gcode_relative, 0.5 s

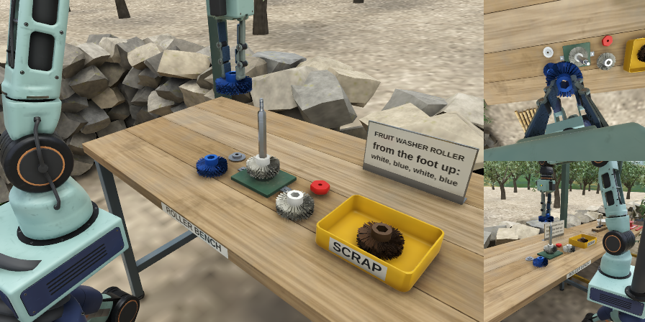R 482 -122 304, 0 1 -100, -9 -100 -1, 32. Base. Camera -227 -634 523, 72 51 -48, 55 -83 -5

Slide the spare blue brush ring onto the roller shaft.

G91 G1 X9.6 Y-67.0 Z-6.3 A0.1 B0.0 C-6.5 S21.3
